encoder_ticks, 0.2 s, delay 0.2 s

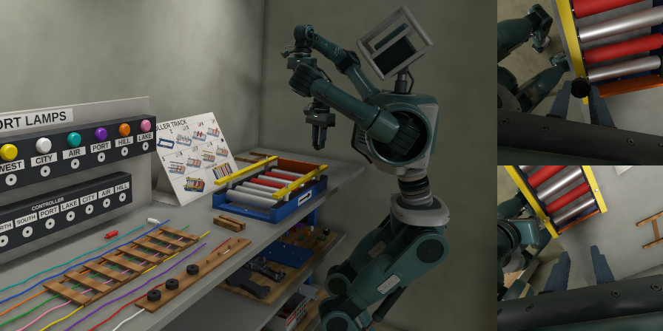R joints 141 46 -103 99 -51 109 -1, 370 -219 1207, 0 0 -100, 83 -56 0, 32. L joints 117 -4 -94 102 -64 80 146, 280 -104 1018, 0 0 -100, 70 -71 0, 27. Torso joints 357. Base. Camera 243 1507 1365, 18 -95 -27, -98 -19 4
3651,2573,878,3171,1464,3288,2040,32,3379,2007,981,3205,1317,2957,3714,27,357,0,0,2048

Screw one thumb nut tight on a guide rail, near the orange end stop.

3651,2574,878,3171,1463,3288,2039,32,3379,2007,980,3204,1317,2956,3714,16,357,17,33,1942
